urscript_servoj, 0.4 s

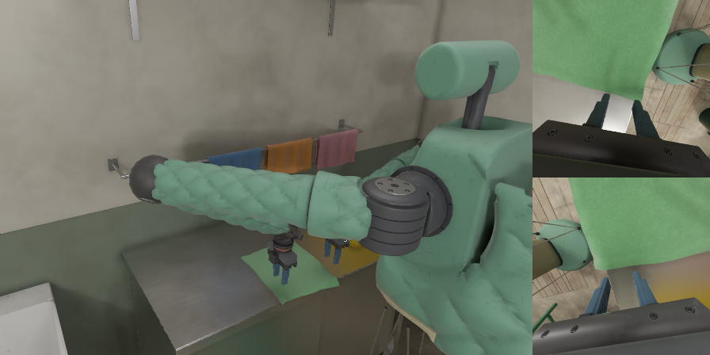R joints 70 47 -105 129 57 -77 5, 528 -135 77, 3 0 -100, 99 -13 3, 40. L joints 92 34 -129 125 64 -59 1, 558 98 77, 4 0 -100, -99 13 -4, 40. Torso joints 921. Base. Camera -270 881 948, 70 -60 -40, -64 -77 3
servoj([1.2251, 0.8192, -1.8311, 2.2481, 0.9944, -1.3374, 0.0953]) # right
rq_move(163) # right
servoj([1.6096, 0.5939, -2.2456, 2.1770, 1.1164, -1.0311, 0.0187]) # left
rq_move(162) # left
set_torso([0.921])
set_base([0.000, 0.000, 0.0000])

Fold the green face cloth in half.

servoj([1.1698, 0.7933, -1.8900, 2.3430, 0.6832, -1.4225, 0.2632]) # right
servoj([1.4820, 0.6680, -2.1936, 2.2808, 0.7553, -1.1644, 0.1791]) # left
set_base([0.000, 0.000, -0.0005])
